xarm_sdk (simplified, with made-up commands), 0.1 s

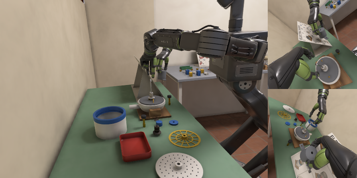R 399 -141 190, 11 14 -98, 62 76 18, 49, tips 15 15 124, 23 78 126, 7 79 126, -10 42 56, -22 42 51. L 480 76 226, 1 0 -100, -19 98 0, 56, tips 15 -11 124, 23 -82 126, 6 -82 125, -10 -40 63, -21 -39 58. Base. Camera 519 1033 457, 6 -95 -31, -100 -4 -7
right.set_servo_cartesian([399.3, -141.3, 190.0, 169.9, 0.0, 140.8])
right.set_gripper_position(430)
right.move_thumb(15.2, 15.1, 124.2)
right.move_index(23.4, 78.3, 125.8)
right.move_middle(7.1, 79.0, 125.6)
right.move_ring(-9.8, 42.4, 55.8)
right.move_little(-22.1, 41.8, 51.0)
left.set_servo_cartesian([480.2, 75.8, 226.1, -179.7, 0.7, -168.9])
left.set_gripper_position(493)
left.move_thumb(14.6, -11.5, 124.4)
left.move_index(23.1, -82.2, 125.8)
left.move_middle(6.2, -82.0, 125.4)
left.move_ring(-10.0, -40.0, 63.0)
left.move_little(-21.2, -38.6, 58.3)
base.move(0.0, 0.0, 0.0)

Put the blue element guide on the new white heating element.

right.set_servo_cartesian([398.8, -141.1, 190.8, 169.9, 0.1, 140.8])
right.set_gripper_position(299)
right.move_thumb(16.2, 38.0, 119.4)
right.move_index(22.0, 67.6, 124.3)
right.move_middle(6.2, 67.0, 123.3)
right.move_ring(-10.0, 41.9, 56.1)
right.move_little(-21.7, 41.8, 51.0)
left.set_servo_cartesian([457.3, 110.7, 219.3, -179.6, 0.2, -154.9])
left.move_thumb(14.9, -11.4, 124.3)
left.move_index(23.1, -82.4, 125.4)
left.move_ring(-10.0, -40.0, 64.9)
left.move_little(-20.8, -38.7, 58.8)
base.move(-0.1, 0.0, 0.0)
